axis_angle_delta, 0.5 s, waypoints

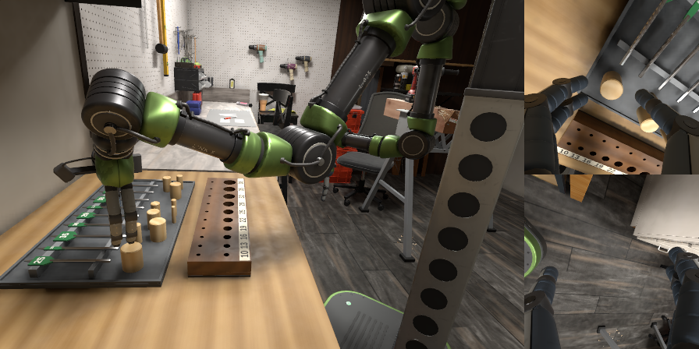R 416 -229 691, 37 -5 -93, 84 -41 36, 126, tips 0 -75 146, 12 74 147, -12 74 147. L 382 682 891, -1 4 -100, 93 -38 -3, 56, tips 0 37 146, 12 -36 147, -12 -36 147. Base. Camera -89 927 1177, 53 -78 -34, -81 -58 6

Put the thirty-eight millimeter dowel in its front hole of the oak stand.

right position: 0.0 0.0 0.0; index: 0.0 0.0 0.0; middle: 0.0 0.0 0.0
left position: -0.4 -1.3 -2.7; rotation: -0.71 -0.27 0.65 3.1; gripper: 3.4; thumb: 0.0 -0.6 -0.1; index: 0.0 0.5 0.0; middle: 0.0 0.5 0.0
